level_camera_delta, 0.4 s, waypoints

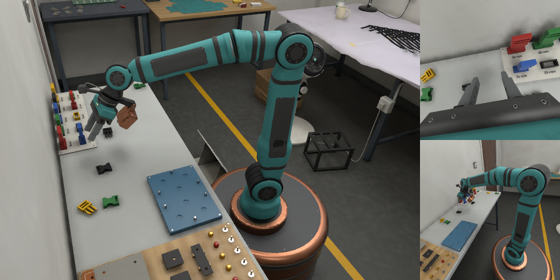R -378 681 919, -50 83 -26, -45 0 89, 48. Base. Camera 1632, 2 60 80, 100 -4 0

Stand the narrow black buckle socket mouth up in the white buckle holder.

R565552438506497489500 B500500500
